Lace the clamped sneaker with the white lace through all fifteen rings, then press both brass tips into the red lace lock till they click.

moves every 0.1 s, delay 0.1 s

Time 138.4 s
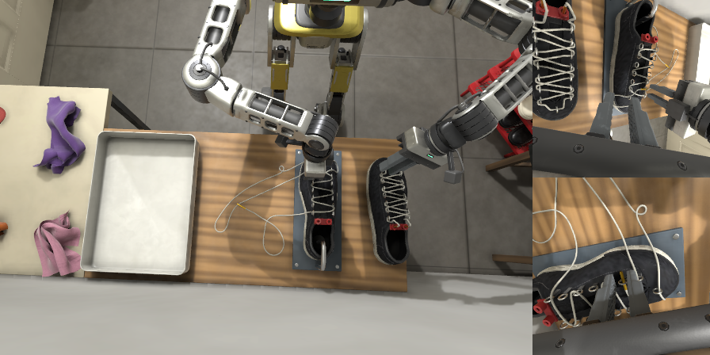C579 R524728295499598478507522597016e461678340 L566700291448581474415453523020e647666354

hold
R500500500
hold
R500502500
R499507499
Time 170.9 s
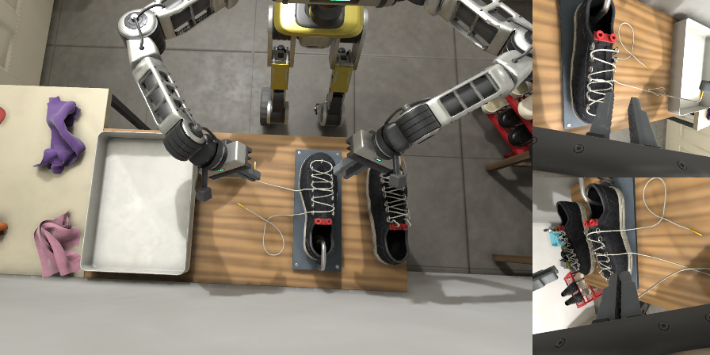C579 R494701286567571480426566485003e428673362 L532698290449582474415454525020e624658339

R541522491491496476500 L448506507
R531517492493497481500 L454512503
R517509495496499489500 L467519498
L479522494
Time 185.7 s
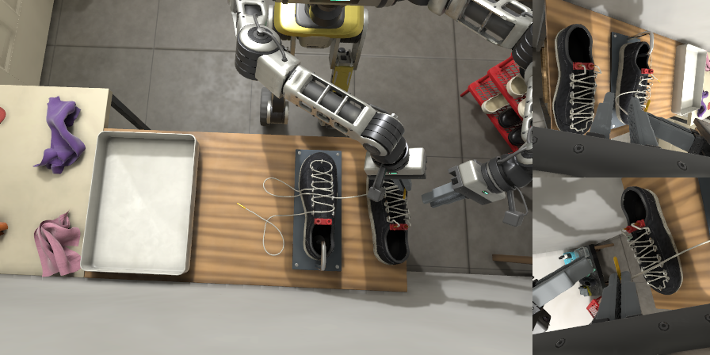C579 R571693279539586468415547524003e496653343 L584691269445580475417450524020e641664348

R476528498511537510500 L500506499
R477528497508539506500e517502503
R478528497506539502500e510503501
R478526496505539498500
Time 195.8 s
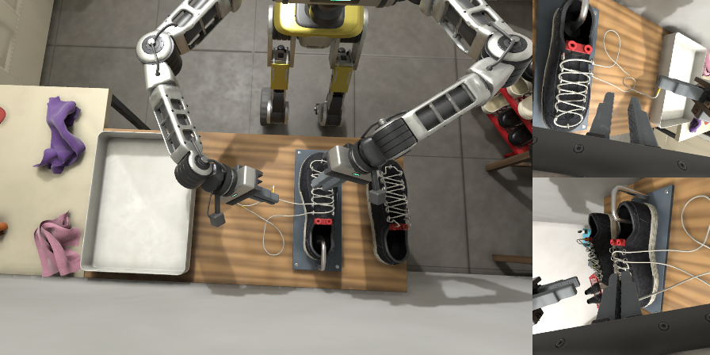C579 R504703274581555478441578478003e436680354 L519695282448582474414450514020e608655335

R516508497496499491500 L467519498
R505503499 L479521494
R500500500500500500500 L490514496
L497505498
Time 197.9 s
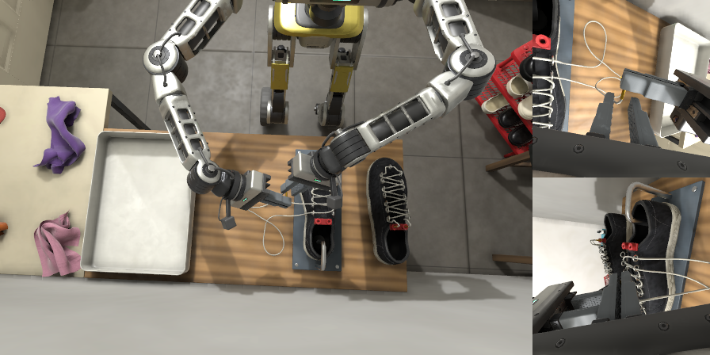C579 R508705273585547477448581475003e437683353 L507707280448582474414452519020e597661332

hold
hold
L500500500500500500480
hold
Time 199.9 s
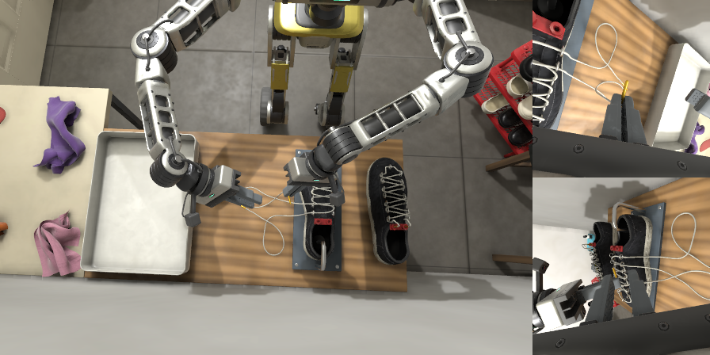C579 R485694272574562473433571479020e433673357 L508710279457583465415450484003e594657333

R481493495500503508500 L507509495510463502500
L507509494510463501500
L507508494510463502500
L508508494510464502500
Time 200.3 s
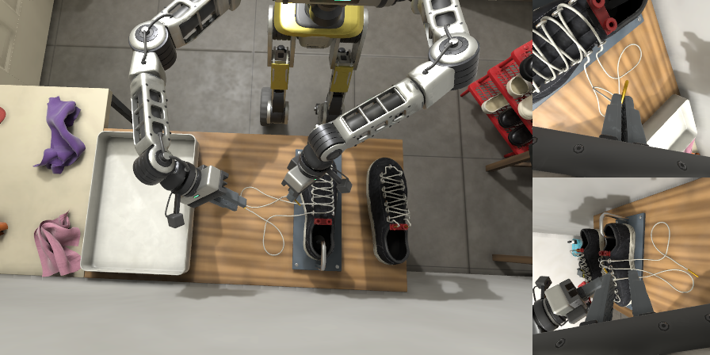C579 R480693271569567471428566481020e434671357 L511714276477589460440455434003e585653335

L509508494510464502500
L510509494509464502500
L512508495508470501500
L516508495506477501500
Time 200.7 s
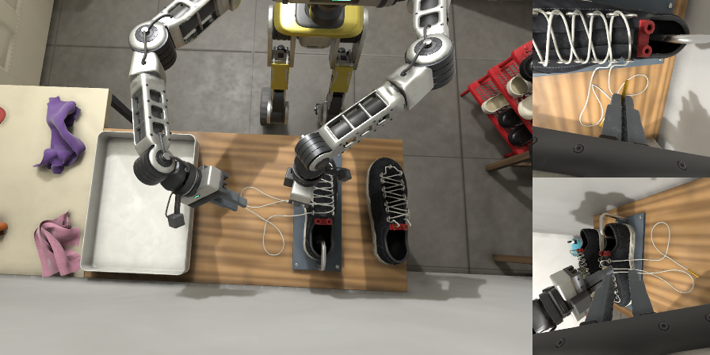C579 R480693271569567471428566481020e434671357 L515718274495594465482465408003e575657336

L524508495503487501500e509498499
L532509496
L527510496
L517511495
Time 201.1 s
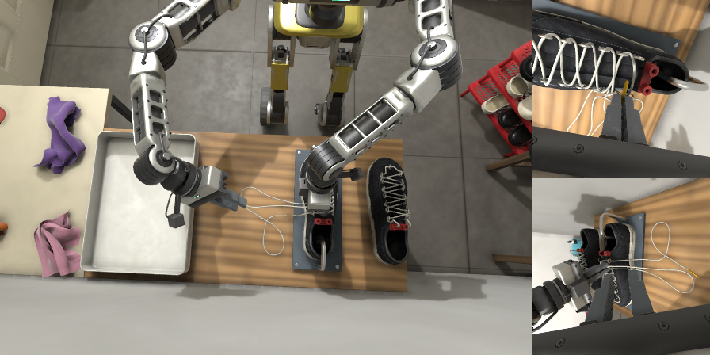C579 R480693271569567471428566481020e434671357 L527721271498595467494467406003e582656335

L507508492
L503505488
L499500492
L499499498500500500500
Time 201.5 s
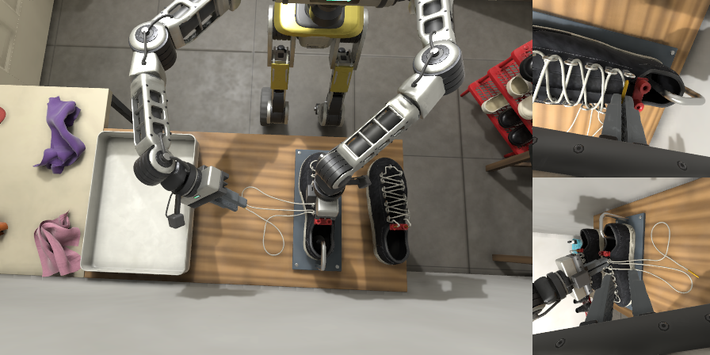C579 R480693271569567471428566481020e434671357 L529724268498595468493468406003e582659334

hold
hold
hold
hold
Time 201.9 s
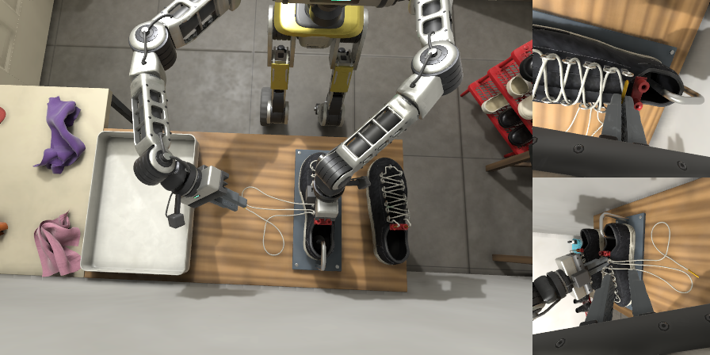C579 R480693271569567471428566481020e434671357 L529723268498595468493468406003e582659334

hold
hold
L501501500
L502502499
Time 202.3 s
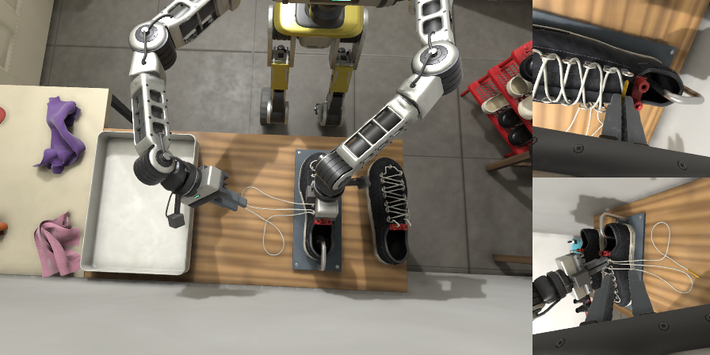C579 R480693271569567471428566481020e434671357 L529723268498595468493468406003e582659334

L505502499
L509502500
L511502500
L511502500
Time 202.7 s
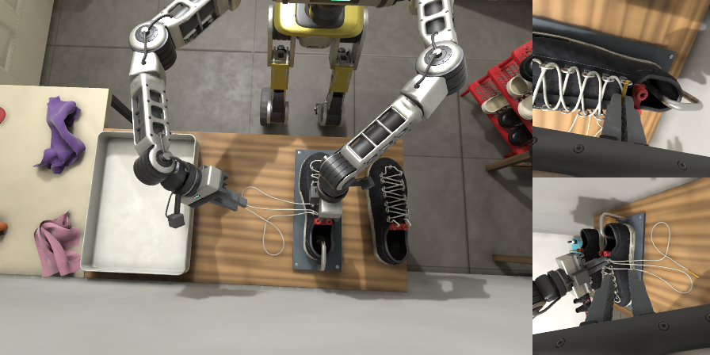C579 R480693271569567471428566481020e434671357 L532724267498595468493468406003e585658333

L507501500
L502500500500500500510
hold
L500499499
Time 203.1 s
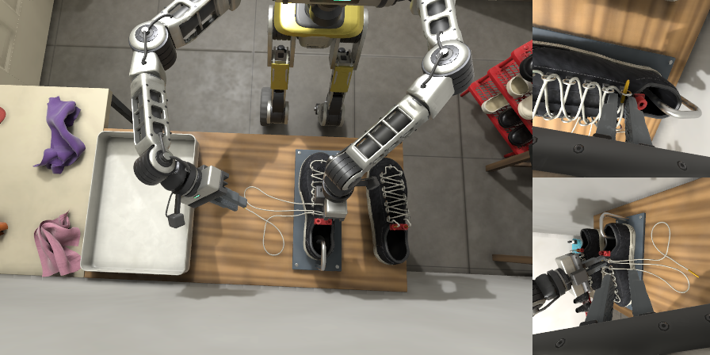C579 R480693271569567471428566481020e434671357 L534725268498595468493468405012e587658333

L500498498
L500496499
L500489501
L502484503499499500503
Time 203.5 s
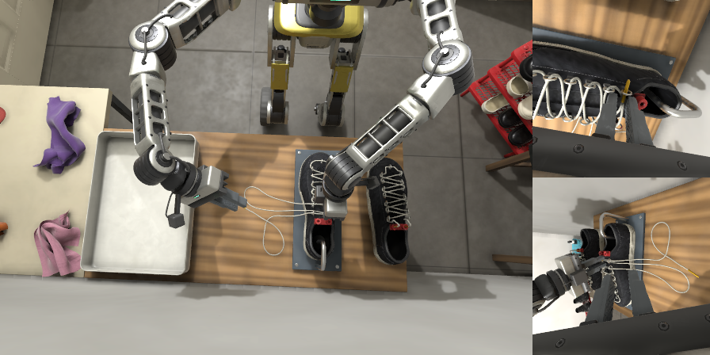C579 R480693271569567471428566481020e434671357 L534723268498595468493468406013e587656334

L514490503
L523497501
L518500499
hold
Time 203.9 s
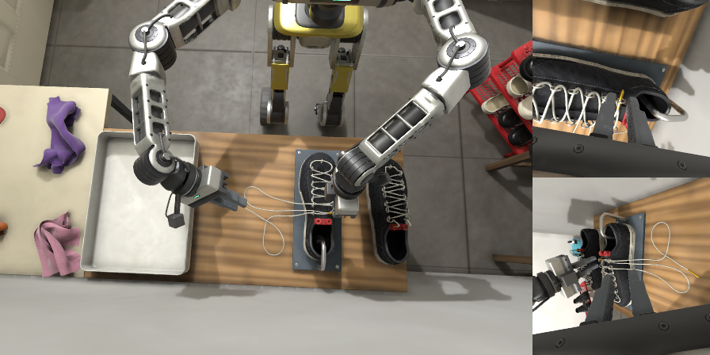C579 R480693271569567471428566481020e434671357 L541720268498595468494467406016e594653334

L500500500
hold
hold
hold
L501506498
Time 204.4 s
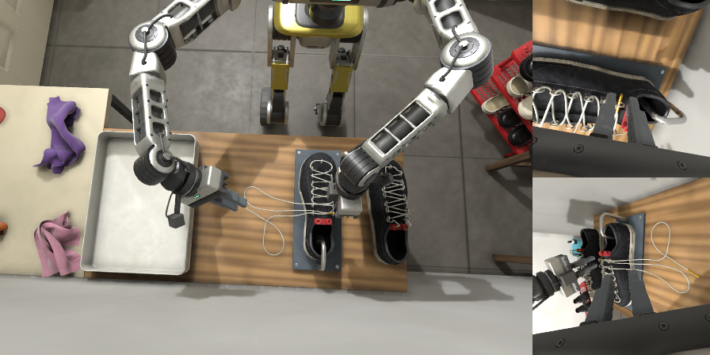C579 R480693271569567471428566481020e434671357 L541720268498595468494468406016e594653334

L501512496
L501513495
L500511496
L500506498
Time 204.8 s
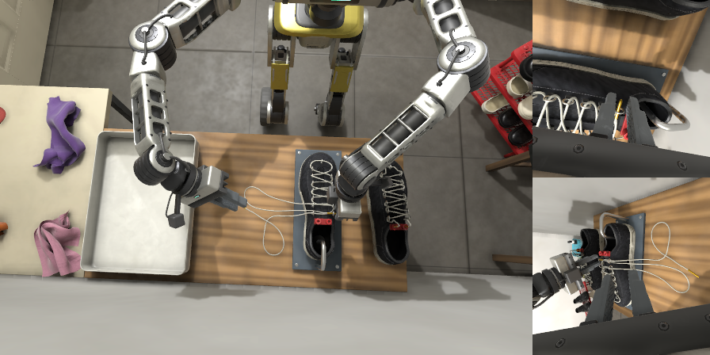C579 R480693271569567471428566481020e434671357 L541725267498595468494468406016e593657333

hold
hold
L499500501500501500484
hold
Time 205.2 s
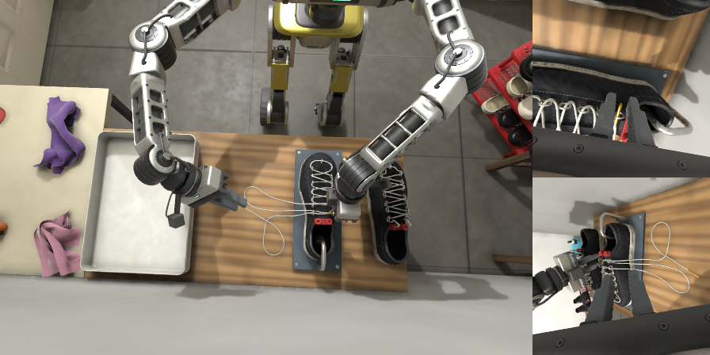C579 R480693271569567471428566481020e434671357 L541726266498595468494468406015e593657333

L500500500
hold
hold
hold
L510498499
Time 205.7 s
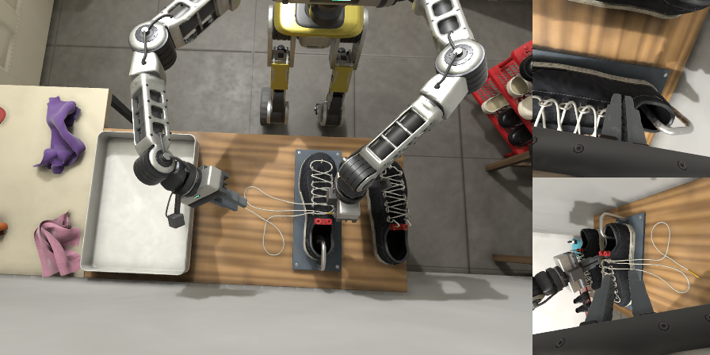C579 R480693271569567471428566481020e434671357 L541726266498595468493468406003e593657333

L520495499
L527487499
L530478500499500498500
L533466502493503489500
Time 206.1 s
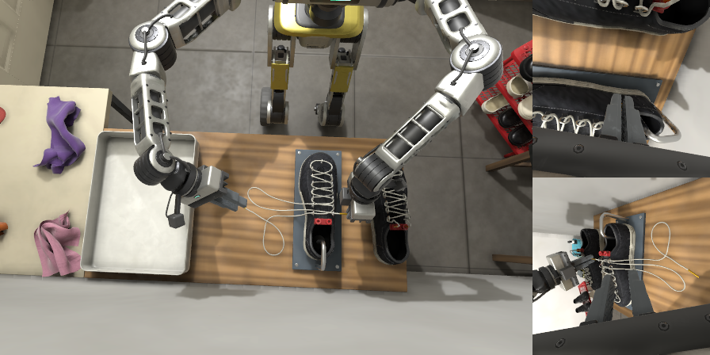C579 R480693271569567471428566481020e434671357 L552720266499594467493467406003e602653335

L537455505486506478500
L539447507482507471500e512465522
L540443508480507468500e516474521
L541442508479508467500e521482519
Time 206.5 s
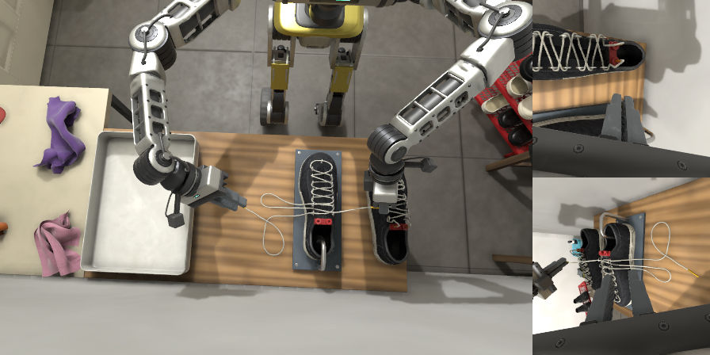C579 R480693271569567471428566481020e434671357 L569698268528577442467451419003e609639344

L540441508480508469500e525485519
L541443508484505477500e529488521
L543445508489501486500e533493522
L545448508494498493500
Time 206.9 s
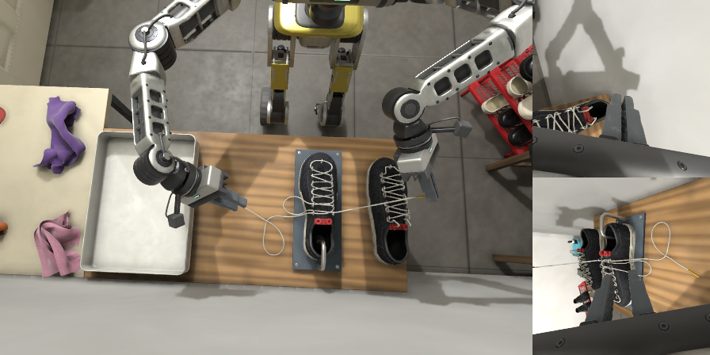C579 R480693271569567471428566481020e434671357 L588672271544547423444448436003e622633353

L546450507496497498500
L546451507497497500500
L546451507497497500500
L546451507497497500500e524506519
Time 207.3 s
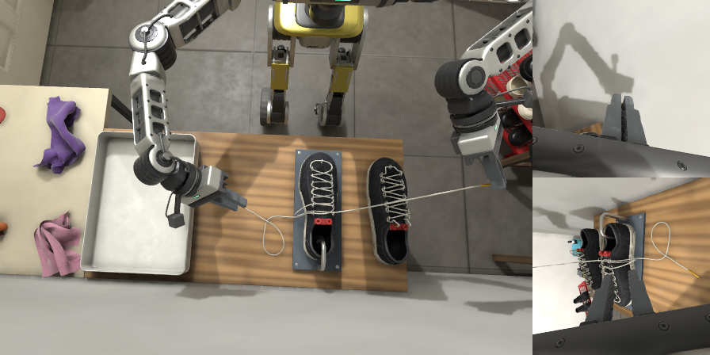C579 R480693271569567471428566481020e434671357 L608650274548542423445446436003e635632364

L545453507497497500500
L538461506
L530467505498498500500
L525472504
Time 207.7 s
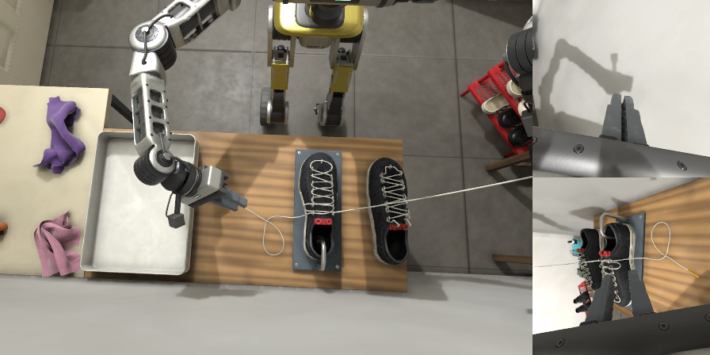C579 R480693271569567471428566481020e434671357 L625632276551540423448443436003e642634370

L523474503e505504503
L522477503
R502500500498498500500 L516482502501502499500
R514499502489489502500 L488493501504512499500
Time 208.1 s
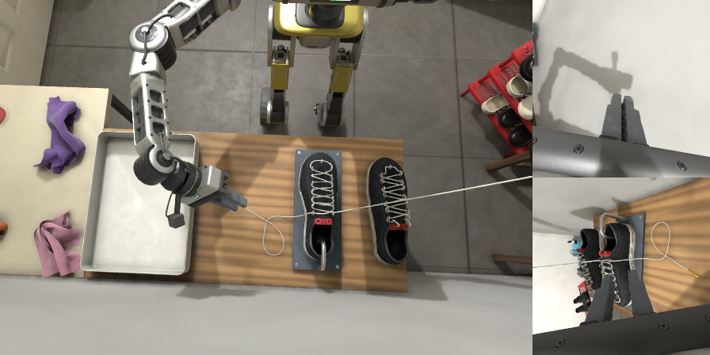C579 R480693271569566471428566479020e434671357 L634622277550540423447444436003e644635372

R527499505478479505500 L457506500508523500500
R534498506473474506500 L436515499512531501500
R534499506473473505500 L425519499514536501500
R533500507473473505500 L420520500514539501500e491500487
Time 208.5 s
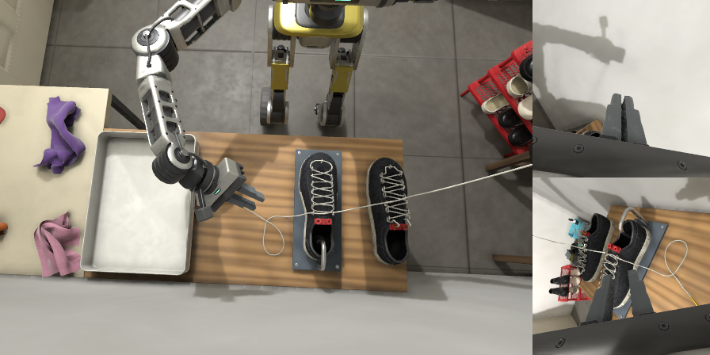C579 R494692273574562473439544434020e435674355 L609627278514553417423453457003e643636369

R532500508473474505500e506504495 L418520501514540501500e486499482
R532499508473474505500 L418520502515539501500e479500474
R532500508473474505500 L419521502515539501500e472502467
R531502508473474505500 L426526501515540501500e469508464
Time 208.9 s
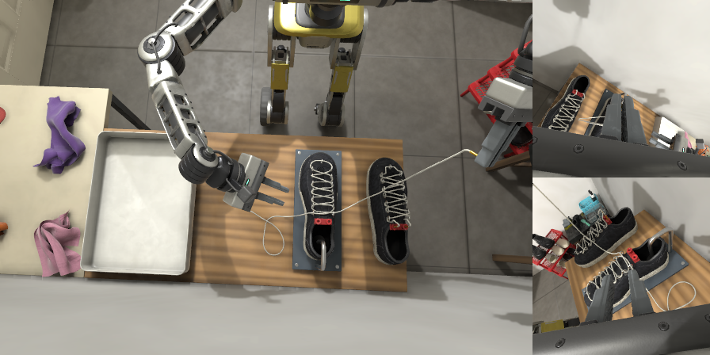C579 R508692276578559479470505405020e438676352 L574636280468570436409458498003e634636359

R530502508472474505500 L436532501515537501500
R530502508471475503500 L454543500515525501500
R530502509470476501500 L472553498515513501500
R529503509470477501500 L489559497514505500500
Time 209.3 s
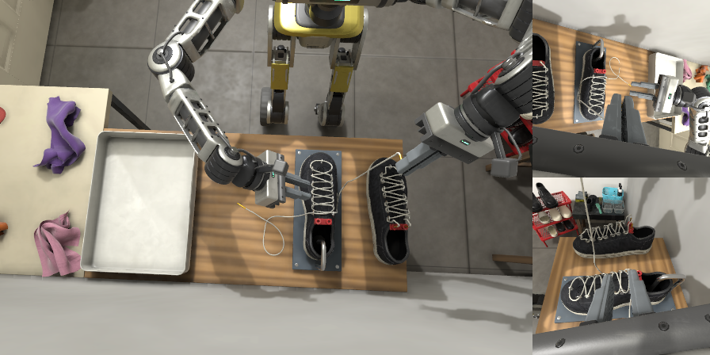C579 R521693279581556484508462408020e443680349 L552654280448580471415454523003e622643346

R529503508470477501500 L501561496513501500500
R529504507469477501500 L507561495513500500500
R528504507469477501500 L508562495513500499500
R527504506470477501500 L507562496513500499500
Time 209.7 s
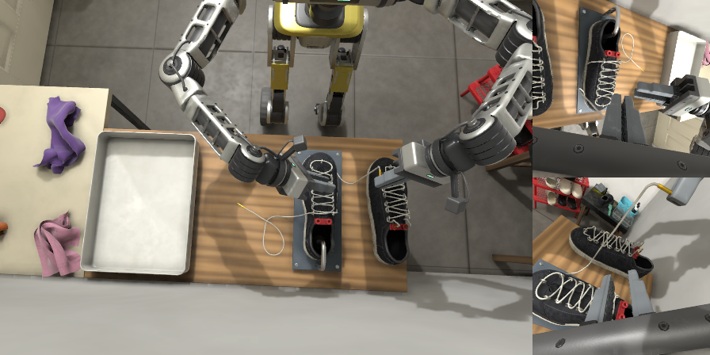C579 R534695282585552488537426443020e448686346 L554682278449585488414451515003e624655340

R527506506471477501500 L507559496512500499500
R529508504475481501500 L507551496511500499500e495520493
R530510503481486500500 L505539497508500499500
R528512501490492500500 L502521498504499500500
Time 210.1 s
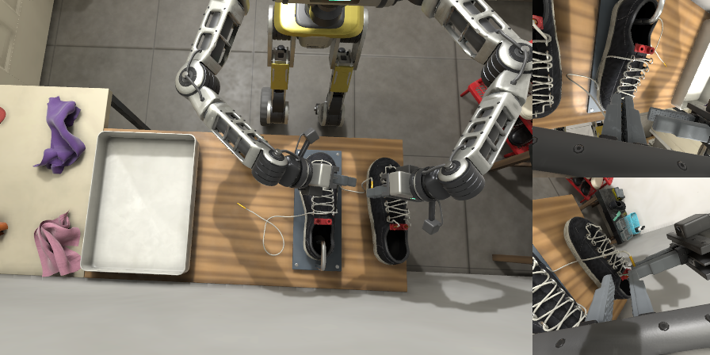C579 R547698284586550494549414487020e457690342 L557704277450587502414450507003e622665336

R525514500
R515509500 L500500500500500500500
R505503500
hold
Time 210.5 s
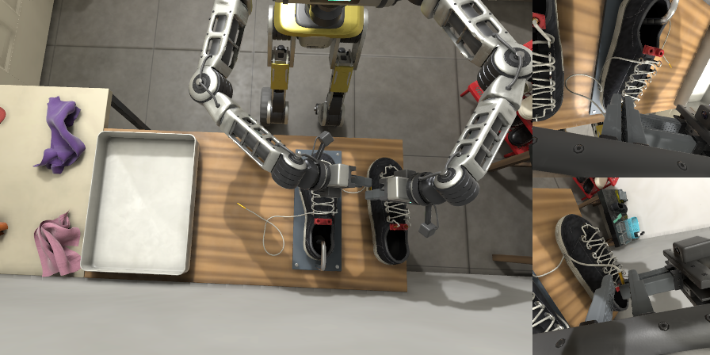C579 R554702284586550495549414490020e462691341 L557706276450587503414450506003e621666336

hold
hold
hold
hold
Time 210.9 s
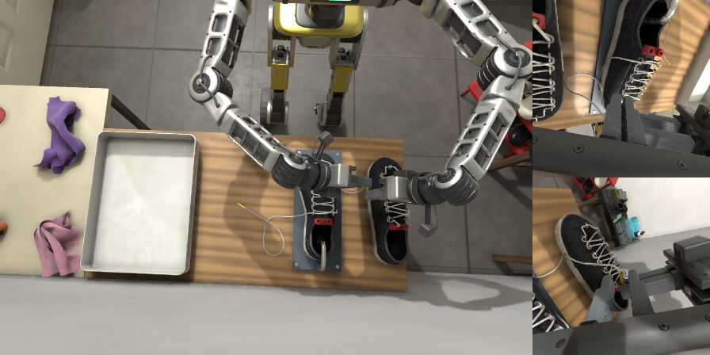C579 R554702284586550495549414490020e462691341 L557706276450587503414450506003e621666336

hold
hold
hold
hold
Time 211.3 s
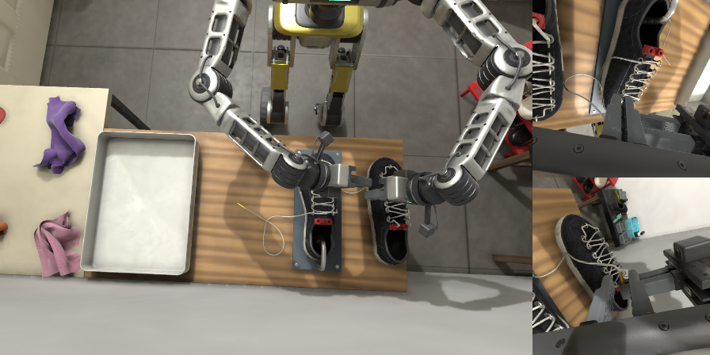C579 R554702284586550495549414490020e462691341 L557706276450587503414450506003e621666336

hold
hold
hold
hold
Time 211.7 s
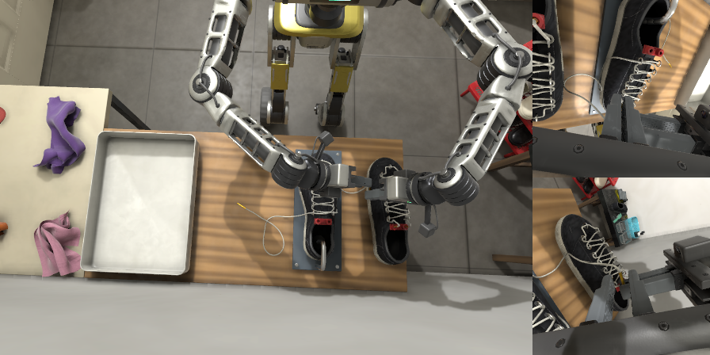C579 R554702284586550495549414490020e462691341 L557706276450587503414450506003e621666336

hold
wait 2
R507505500497498500500
R513509500494497500500
R511508500 L501500500
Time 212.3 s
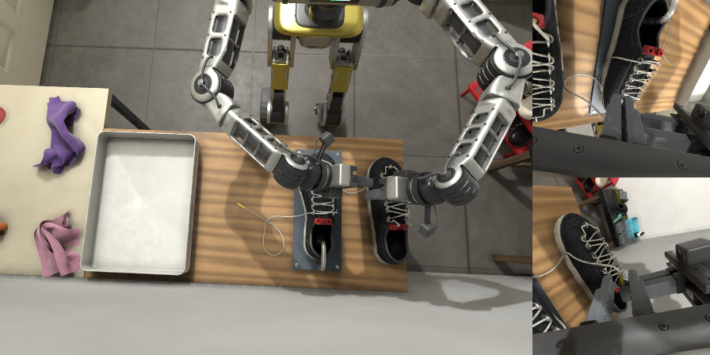C579 R557704283586550495550413495020e464692340 L557706276450587503414450506003e621666336

R506504499
hold
R501501500
R500500500500500500480
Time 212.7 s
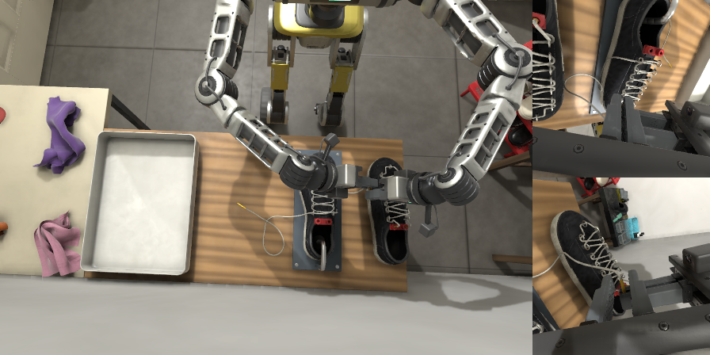C579 R559705283586550494550413495020e465693340 L557706276450587503414450506003e622666336

R500500500
hold
hold
hold
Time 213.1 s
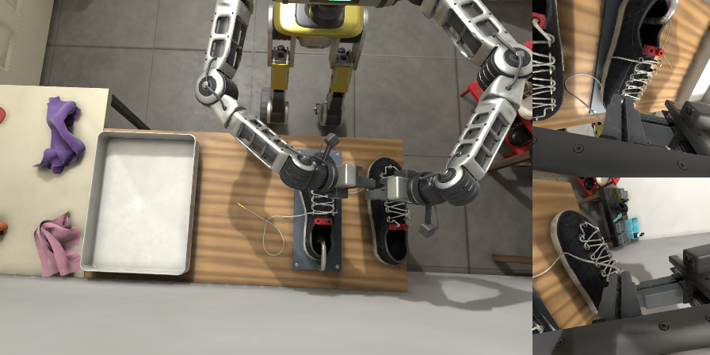C579 R559705283586550494550413496003e466693340 L557706276450587503414450506003e621666336

R500500500500500500500
hold
hold
hold
L500500500500500500511
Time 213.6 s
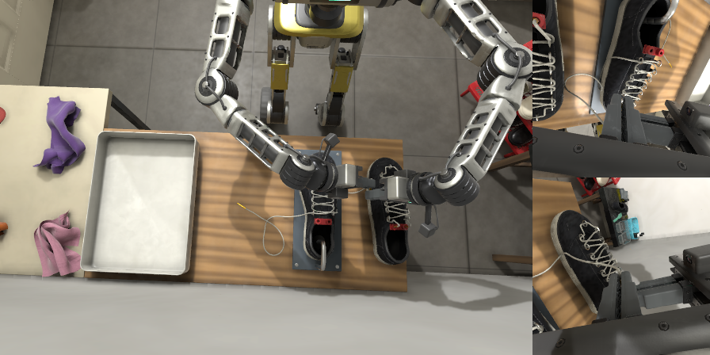C579 R559705283586550494550413496003e466693340 L557706276450587503414450506003e621666336

hold
hold
hold
L501497500500500500506
L507486500
